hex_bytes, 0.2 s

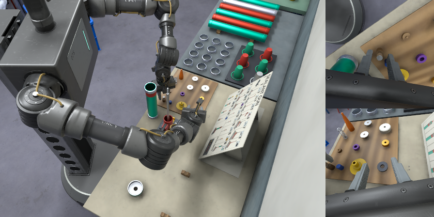R 135 1049 743, 17 57 80, 98 0 -21, 50. L -21 1070 838, 0 100 0, 95 0 30, 33. Base. Camera 1109, -2 82 58, 100 2 0

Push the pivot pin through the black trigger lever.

8008008008008008008AD8008017FB8027FE7F2FFF800800800
